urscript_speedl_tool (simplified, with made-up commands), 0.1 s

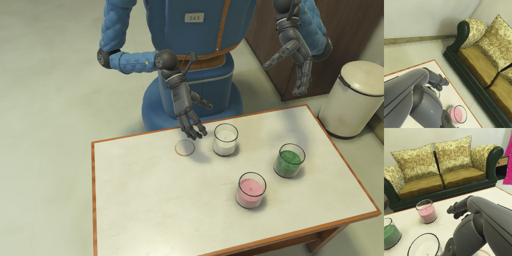R 49 683 597, 71 68 -18, -24 0 -97, 96, tips 17 -13 122, 29 106 123, 6 107 125, -18 107 121. L 255 505 591, -52 45 -73, -84 -43 33, 96, tips 17 13 122, 29 -106 124, 6 -107 125, -18 -107 121. Camera 1281, 1 77 63, 100 -1 0

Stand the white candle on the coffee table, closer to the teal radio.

right: speedl(in_tool([-0.003, -0.006, 0.029, 0.00, 0.00, 0.00]), a=5)
right: rq_move(0)
right: set_thumb([0.000, 0.000, 0.000])
right: set_index([0.000, 0.000, 0.000])
right: set_middle([0.000, 0.000, 0.000])
right: set_ring([0.000, 0.000, 0.000])
left: speedl(in_tool([0.000, 0.000, 0.000, 0.00, 0.00, 0.00]), a=5)
left: rq_move(0)
left: set_thumb([0.000, 0.000, 0.000])
left: set_index([0.000, 0.000, 0.000])
left: set_middle([0.000, 0.000, 0.000])
left: set_ring([0.000, 0.000, 0.000])
